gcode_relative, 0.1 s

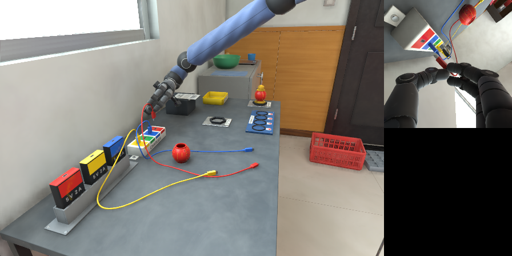R 864 -280 119, -5 98 -18, -71 9 69, 0, tips 0 -8 159, 15 6 162, -15 9 159. Base. Camera 456 441 397, 31 -86 -40, -95 -32 -3

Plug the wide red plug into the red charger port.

G91 G1 X0.4 Y-0.1 Z-3.5
